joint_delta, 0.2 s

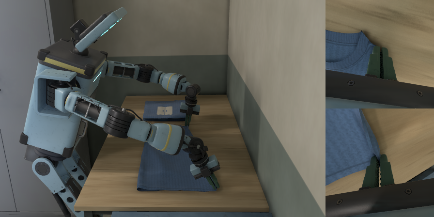R joints 101 39 -110 62 80 -40 -56, 679 -362 27, 46 0 -89, 89 -3 46, 5. L joints 94 31 -90 54 88 -84 -67, 583 298 27, -17 -1 -99, 99 -2 -17, 2. Torso joints 458. Base. Camera 529 -1630 831, -4 94 -34, 100 3 -3

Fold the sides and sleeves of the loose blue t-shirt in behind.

R499500500499496505503513 L500500500499500500500499 B500500500
